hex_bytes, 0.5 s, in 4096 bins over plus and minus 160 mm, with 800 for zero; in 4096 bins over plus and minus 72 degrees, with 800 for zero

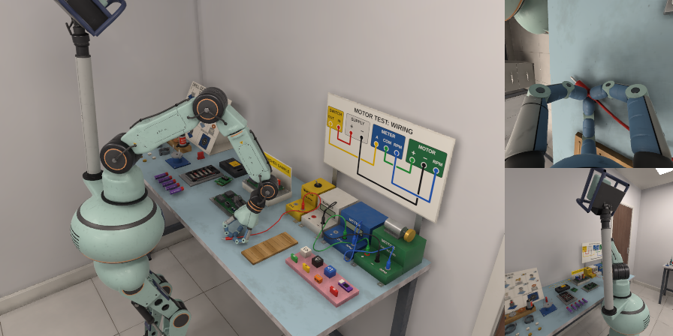R -94 992 1273, -53 84 -5, 84 54 9, 7, tips 0 -12 131, 10 5 132, -10 5 132. Base. Camera 998, -1 48 88, 100 2 0

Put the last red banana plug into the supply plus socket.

7FF6A64636FD84378BFFF80080D7F77D47EA7E682D7F27E9800800800
